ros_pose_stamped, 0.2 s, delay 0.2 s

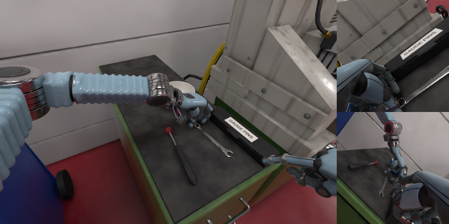R 412 -202 110, 12 1 -99, 64 76 9, 0, tips 34 119 86, 32 167 127, 6 63 69, -9 58 63, -21 58 57. L 623 56 29, -2 2 -100, -80 60 3, 36, tips 16 -63 127, 26 -115 127, 7 -115 127, -9 -63 71, -21 -60 63. Camera 166 25 464, 72 22 -66, 30 -96 0
right_pose: {position: {x: 0.4124, y: -0.2020, z: 0.1099}, orientation: {x: 0.344, y: 0.937, z: 0.027, w: 0.056}}
right_gripper: {position: 0.0000}
right_thumb: {thumb_x: 0.0345, thumb_y: 0.1192, thumb_z: 0.0856}
right_index: {index_x: 0.0320, index_y: 0.1667, index_z: 0.1272}
right_middle: {middle_x: 0.0058, middle_y: 0.0630, middle_z: 0.0691}
right_ring: {ring_x: -0.0093, ring_y: 0.0581, ring_z: 0.0631}
right_little: {little_x: -0.0214, little_y: 0.0578, little_z: 0.0567}
left_pose: {position: {x: 0.6226, y: 0.0560, z: 0.0291}, orientation: {x: 0.448, y: -0.894, z: -0.016, w: 0.006}}
left_gripper: {position: 0.0356}
left_thumb: {thumb_x: 0.0159, thumb_y: -0.0628, thumb_z: 0.1273}
left_index: {index_x: 0.0259, index_y: -0.1149, index_z: 0.1271}
left_middle: {middle_x: 0.0066, middle_y: -0.1149, middle_z: 0.1273}
left_ring: {ring_x: -0.0091, ring_y: -0.0629, ring_z: 0.0714}
left_little: {little_x: -0.0206, little_y: -0.0602, little_z: 0.0629}

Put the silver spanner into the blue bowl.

right_pose: {position: {x: 0.4124, y: -0.2016, z: 0.1101}, orientation: {x: 0.344, y: 0.937, z: 0.027, w: 0.056}}
right_thumb: {thumb_x: 0.0339, thumb_y: 0.1191, thumb_z: 0.0859}
right_index: {index_x: 0.0319, index_y: 0.1664, index_z: 0.1276}
right_middle: {middle_x: 0.0058, middle_y: 0.0623, middle_z: 0.0695}
right_ring: {ring_x: -0.0097, ring_y: 0.0584, ring_z: 0.0633}
right_little: {little_x: -0.0208, little_y: 0.0579, little_z: 0.0568}
left_pose: {position: {x: 0.6225, y: 0.0529, z: 0.0163}, orientation: {x: 0.440, y: -0.898, z: -0.016, w: 0.006}}
left_thumb: {thumb_x: 0.0160, thumb_y: -0.0629, thumb_z: 0.1273}
left_index: {index_x: 0.0259, index_y: -0.1151, index_z: 0.1271}
left_middle: {middle_x: 0.0066, middle_y: -0.1151, middle_z: 0.1274}
left_ring: {ring_x: -0.0092, ring_y: -0.0630, ring_z: 0.0716}
left_little: {little_x: -0.0200, little_y: -0.0601, little_z: 0.0624}
